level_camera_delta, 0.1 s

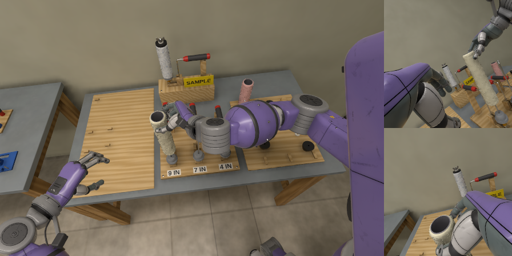R -128 506 360, -82 57 7, 8 0 100, 33, tips 14 15 124, 15 81 125, 6 45 63, -10 42 56. L -299 549 215, 31 81 50, -20 57 -79, 51, tips 15 -14 124, 24 -80 125, 6 -79 125, -10 -40 66. Base. Camera 861, -5 84 55, 100 6 0

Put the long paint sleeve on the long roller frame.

R500531500500500500485t501515498i501485498m500500500r500499501 L500500500t500500500r500500500 B500500500
